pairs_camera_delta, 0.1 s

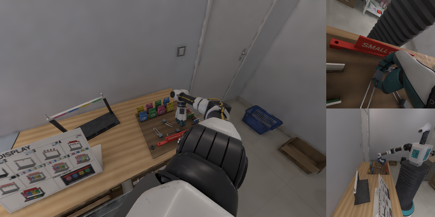R 144 113 836, 0 69 72, -8 72 -69, 21, tips 15 29 124, 24 65 125, 6 65 125, -10 40 63, -21 39 57. Base. Head -56 46. Camera 732, 0 -69 -72

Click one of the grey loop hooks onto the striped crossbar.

position x=-30 y=-33 z=-12 rotation rx=+0.5 ry=+7.2 rz=+5.3 grip=-15 thumb thumb_x=+2 thumb_y=+21 thumb_z=-7 index index_x=-2 index_y=-12 index_z=-4 middle middle_x=+0 middle_y=-12 middle_z=-4 ring ring_x=+0 ring_y=+0 ring_z=-3 little little_x=+1 little_y=+0 little_z=-2 | base forward=+0 left=+0 turn_left=+0.0 | head pan=+0.1 tilt=-0.1
